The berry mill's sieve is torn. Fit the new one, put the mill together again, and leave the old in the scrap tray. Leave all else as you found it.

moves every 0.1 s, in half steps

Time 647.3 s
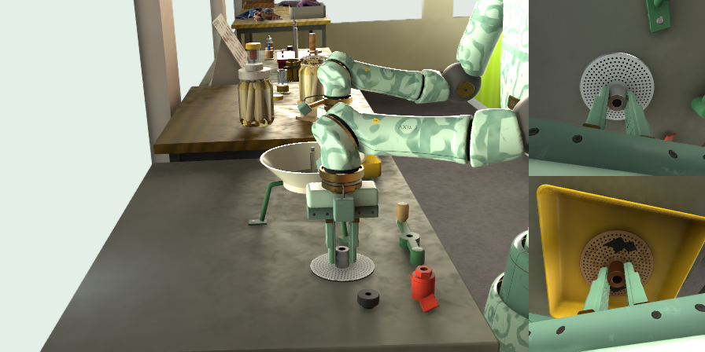C519 R538620616500600500451500587021e610575618 L526622487500600499600500498022e592559459

R500504498500500500517 L500496500
L500478500
R500502500e501502488 L500456500
L502428500
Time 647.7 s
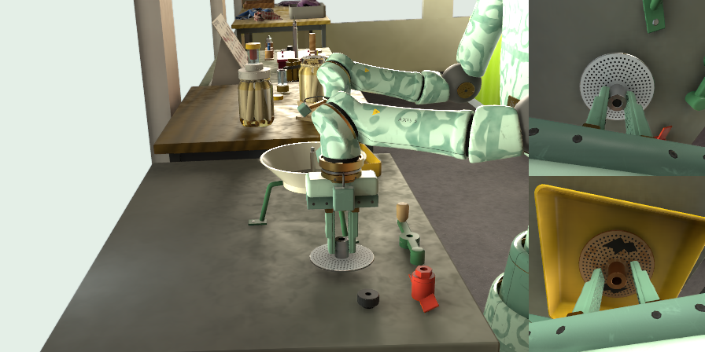C519 R538620616500600500451500587038e610575616 L526616487500600500600500498022e592558458

R502494498 L502408500
R502474500e497498503 L500396502
R500450500500500500540e491492521 L499392506
R498422500500502500540e483482549 L497394522
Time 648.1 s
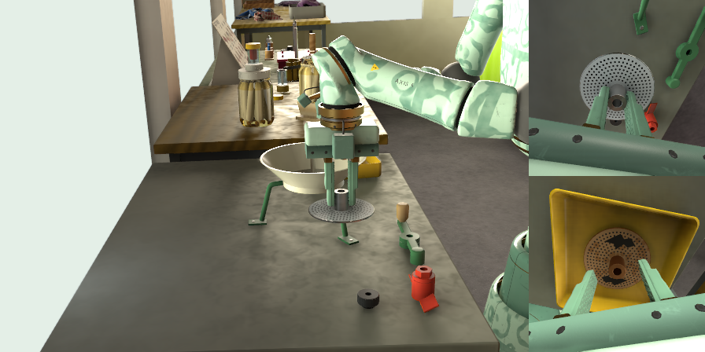C519 R538613616500600500451500587074e609575618 L526594488500600500600500498022e589553454

R500402500500500500540e473470574 L495402542
R502396500498500500532e466460587 L491420568
R502404500 L487442587
R502428500 L486468599
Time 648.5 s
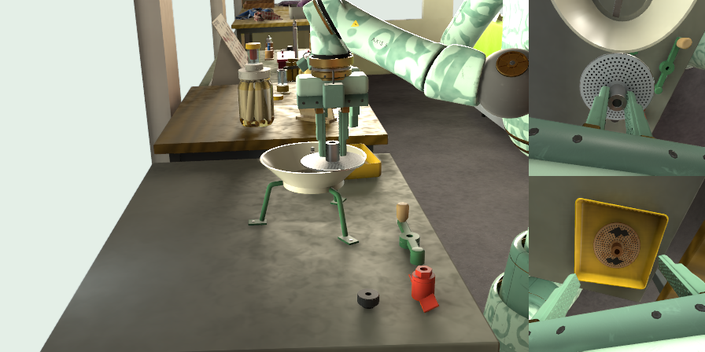C519 R538594616499600500452500588110e603567634 L524580501500600499600500498022e579544459

R502452500 L485484605e469486581
R502476500 L484494607
L484498607502500502500
L485502603
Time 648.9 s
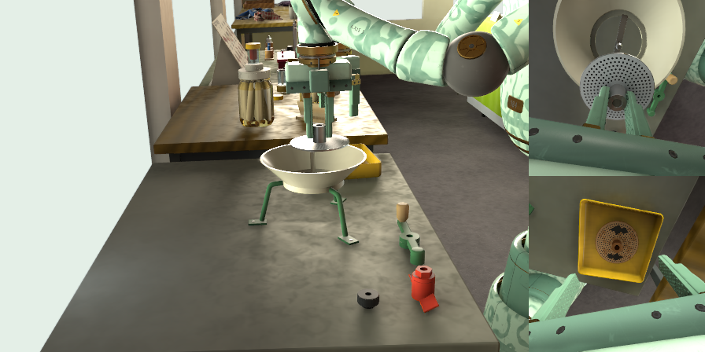C519 R538588616500600500451500587110e600563640 L520579526501600500600499498022e573540477

L486506591
L490516561
L495526532
L500520510
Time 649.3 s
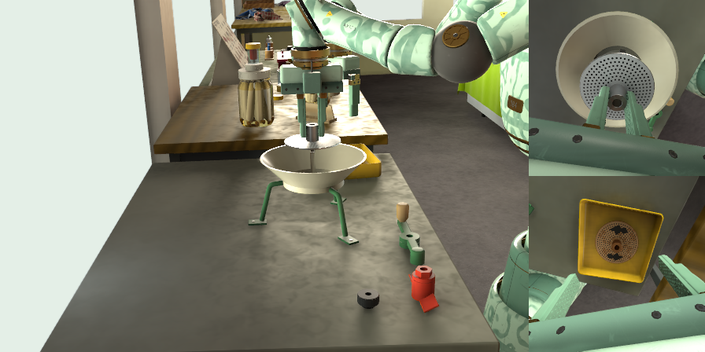C519 R538588616500600499452500587110e600563640 L518583538500600500600500498022e572538490

hold
L500500498
hold
L500502500
L500508498
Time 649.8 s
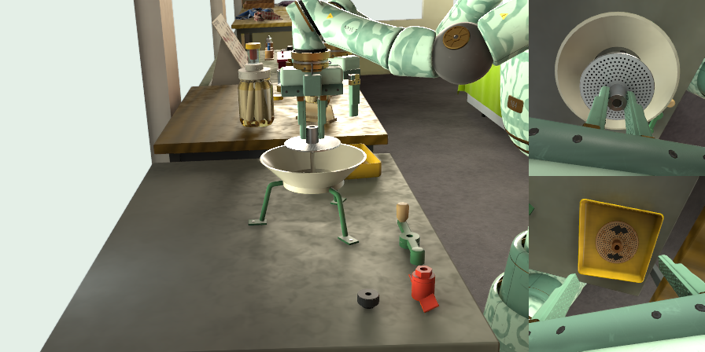C519 R538588616500600499452500587110e600563640 L518583538500600500600500498022e572538490

L500516498
L500520498
L502520500
L502526500
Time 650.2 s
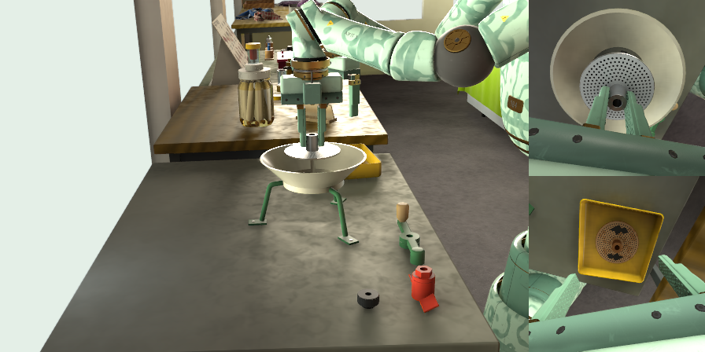C519 R538588616500600499452500587110e600563640 L518587537500600500600500498022e573540491

L500534500
L500540498
L500540500
L502538500
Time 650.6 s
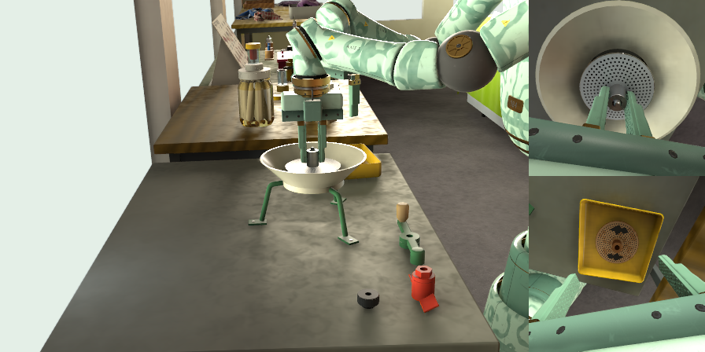C519 R538588616500600499452500587110e600563640 L518596537500600500600500498022e574542492

L502534500
L500526500
L500516500
L500506500
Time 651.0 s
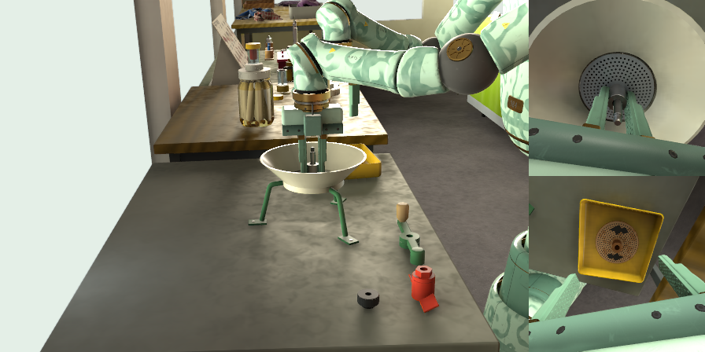C519 R538588616500600499452500587110e600563640 L518601537500600500600500498022e575543493

hold
hold
L500500498500500500516
hold
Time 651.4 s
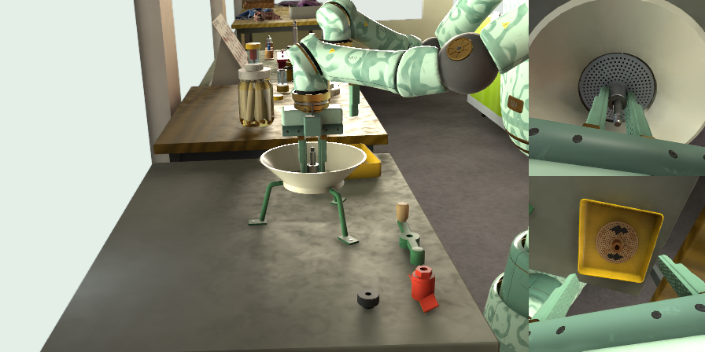C519 R538588616500600499452500587110e600563640 L518602537500600500600500498031e575543493

hold
L502494500
L502474500
L500452500
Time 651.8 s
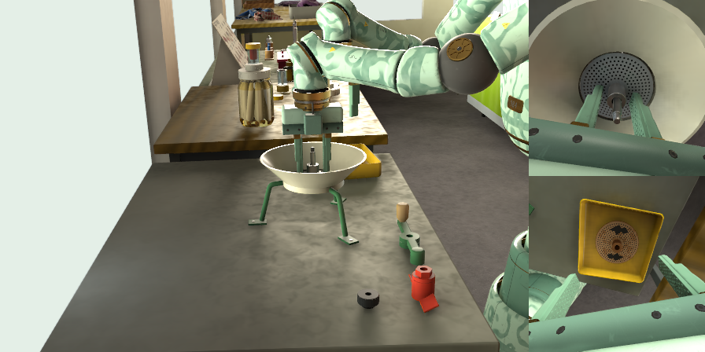C519 R538588616500600499452500587110e600563640 L518600537500600500600500498038e575543492

L500422498
L506406491500500500508
L522426458
L536460422
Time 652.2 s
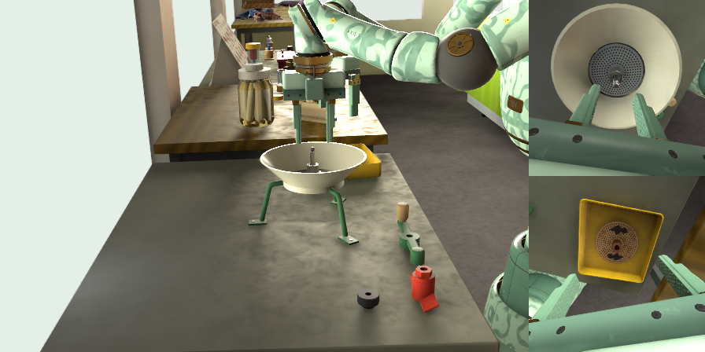C519 R538588616500600499452500587110e600563640 L519584536499600500600501498046e573541486

L545486399
L548496394e524516382
L550502394e530502378
L550502394e536498385
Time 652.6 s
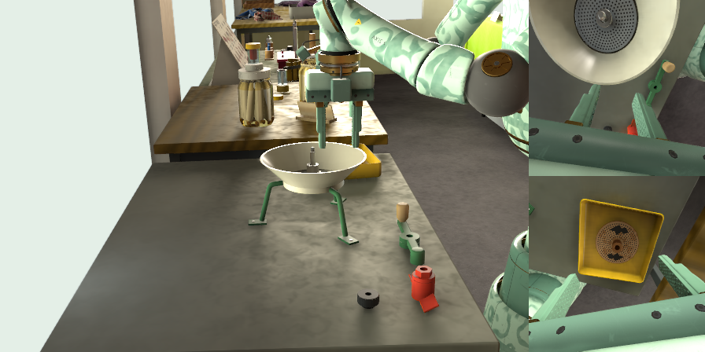C519 R538588616500600499452500587110e600563640 L528581515499600500600501498046e578545462

L553502393e546500394
L551502393e555500402
L551500393e561498409
L551502393e568496415
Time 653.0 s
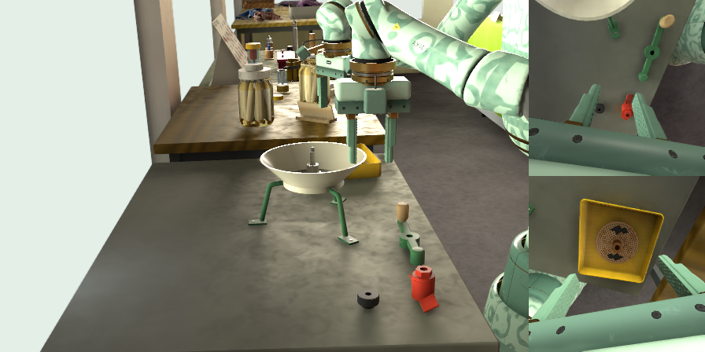C519 R538588616500600499452500587110e600563640 L540581490499600500600501498046e590545441

L550508394e575498423
L549520398
L545544408
L536566420
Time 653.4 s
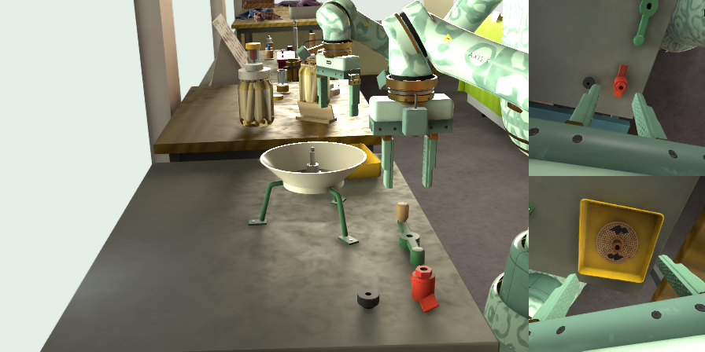C519 R538588616500600499452500587110e600563639 L550586469500600500600500498046e607546427

L525584444
L515590469e549546517
L507574487
L503552497
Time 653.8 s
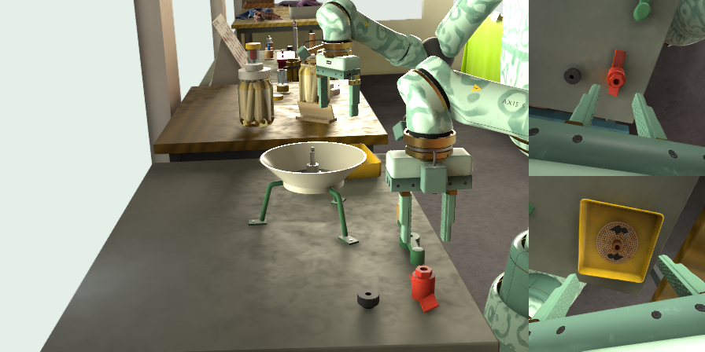C519 R538588616500600499452500587110e600563640 L554603461500600500600500498046e618554429

L500526500
hold
hold
hold
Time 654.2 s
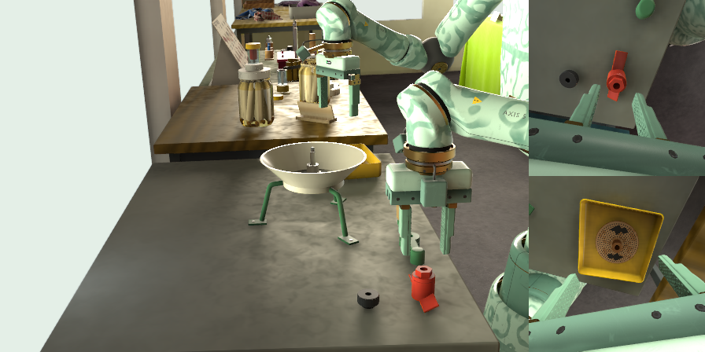C519 R538588616500600499452500587110e600563640 L554607461500600500600500498046e619556430

L500518500
L500540500
L502548502
L500546502
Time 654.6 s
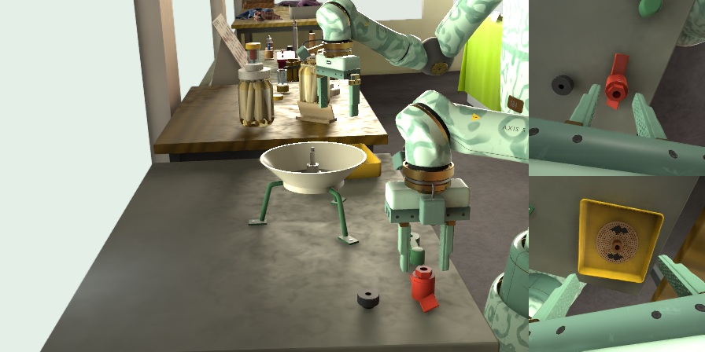C519 R538588616500600499452500587110e600563640 L554615461500600500600500498046e620558432

L500540500
L500532500
L500516500
hold
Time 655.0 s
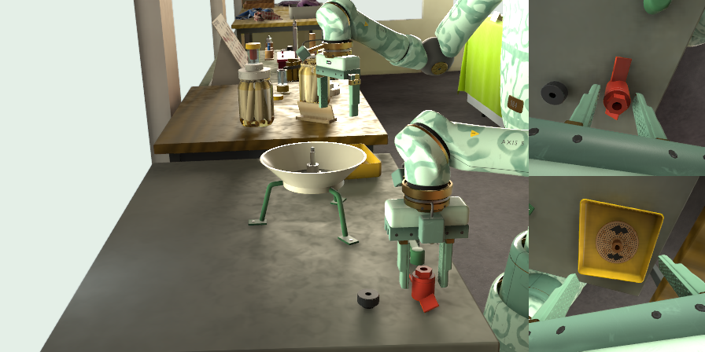C519 R538588616500600499452500587110e600563640 L554620461500600500600500498046e620560434

hold
L502500500500500500460
L502500500500500500460
L500500500500500500460
hold
L500496500
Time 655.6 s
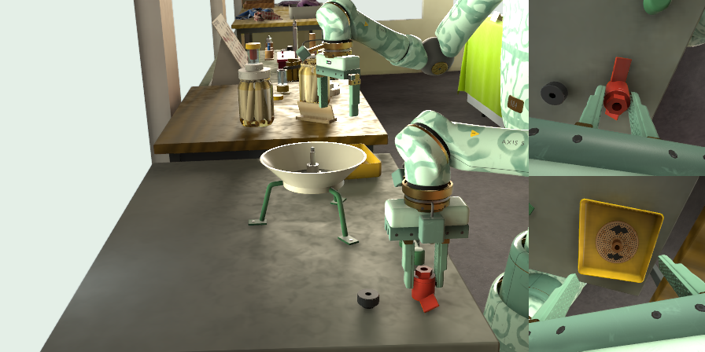C519 R538588616500600499452500587110e600563640 L554620461500600500600500498032e620560435

L500478500
L500456500e498490489
L502430500e492482482
L502410500
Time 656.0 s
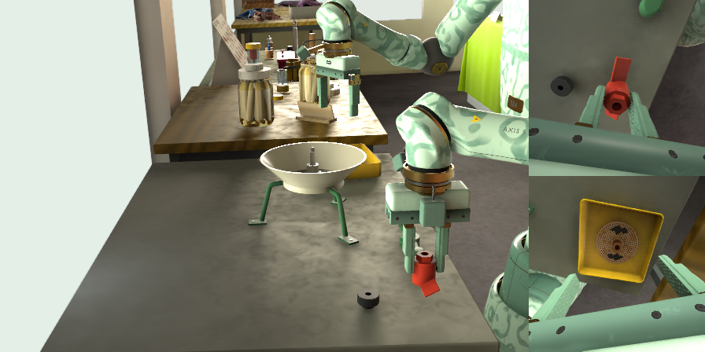C519 R538588616500600499452500587110e600563640 L554612461500600500600500498032e620558432

L500398500
L499394506
L492396519
L485402538
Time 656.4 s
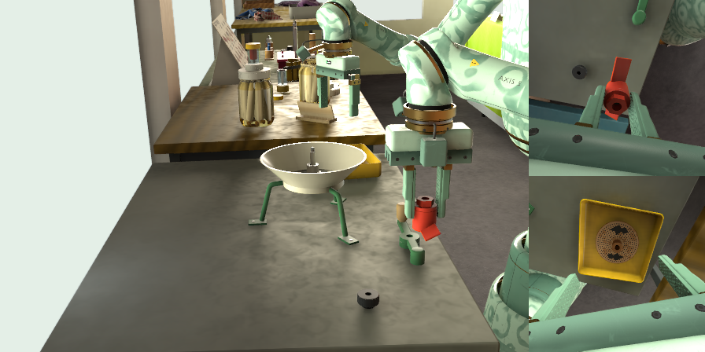C519 R538588616500600500452500587110e600563640 L553593462499600500600501498032e613548425

L474420560e428464512
L464442578
L457466591
L456484595
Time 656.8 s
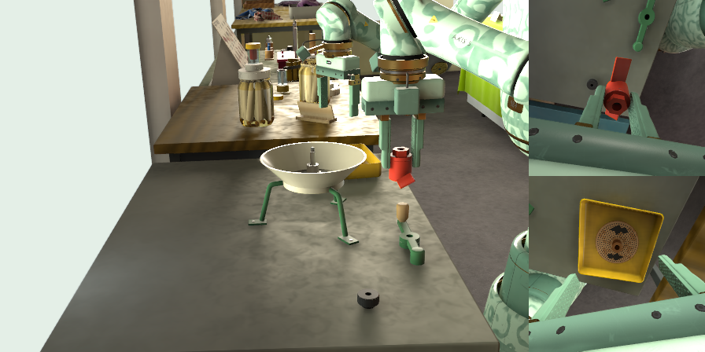C519 R538588616500600500452500587110e600563640 L546577478501600500600499498032e596541431

L457494599e432504575
L455496599e438508582
L455498599e441496581
L455498599e445484580
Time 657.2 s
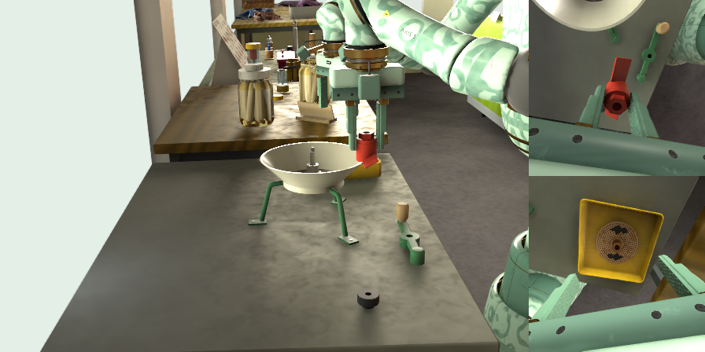C519 R538588616500600500452500587110e600563640 L536577499501600500600499498032e582541447

L455498599
L455498599
L457500601
L457500599
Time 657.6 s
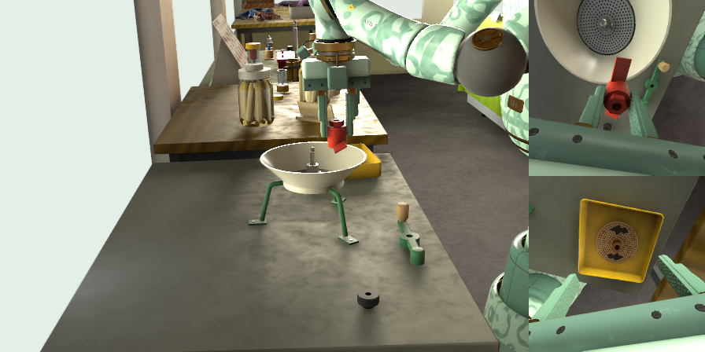C519 R538588616500600500452500587110e600563639 L528577517501600500600499498032e573537467

L459504593
L463506582
L475518556
L488528528
